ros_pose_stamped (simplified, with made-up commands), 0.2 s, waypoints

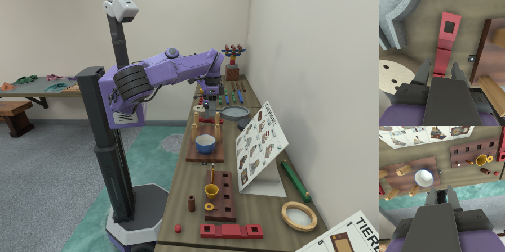R 443 -296 1081, 0 0 -100, -25 -97 0, 28. L 540 182 833, 0 0 -100, -47 -88 0, 54. Base. Camera 247 -1053 1434, 11 87 -47, 99 -15 -4
right_pose: {position: {x: 0.4433, y: -0.2962, z: 1.0805}, orientation: {x: -0.992, y: 0.127, z: 0.001, w: 0.002}}
right_gripper: {position: 0.0275}
left_pose: {position: {x: 0.5400, y: 0.1821, z: 0.8332}, orientation: {x: 0.971, y: -0.240, z: 0.000, w: 0.002}}
left_gripper: {position: 0.0540}
base: {forward: 0.0000, left: 0.0000, turn_left: 0.000}

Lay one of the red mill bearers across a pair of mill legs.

left_pose: {position: {x: 0.5413, y: 0.1817, z: 0.8210}, orientation: {x: 0.971, y: -0.240, z: 0.000, w: 0.002}}
base: {forward: 0.0001, left: 0.0000, turn_left: 0.000}
